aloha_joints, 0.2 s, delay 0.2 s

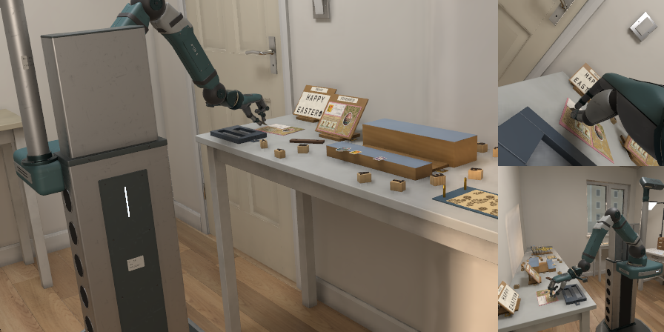R joints 84 37 114 -37 0, 140 -631 833, 5 -47 -88, 9 -88 47, 0, tips 15 36 124, 16 56 126, 6 44 75. Torso joints 527. Base. Camera -1601 522 1283, 81 -51 -28, -55 -83 -8
[1.469, 0.654, 1.990, -0.639, 0.000, 0.00, 0.015, 0.036, 0.124, 0.016, 0.056, 0.126, 0.006, 0.044, 0.075, 0.527, 0.000, 0.000, 0.000]

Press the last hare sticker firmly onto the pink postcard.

[1.468, 0.651, 1.969, -0.545, -0.003, 0.00, 0.015, 0.037, 0.124, 0.016, 0.056, 0.126, 0.006, 0.044, 0.074, 0.527, 0.000, 0.000, 0.000]
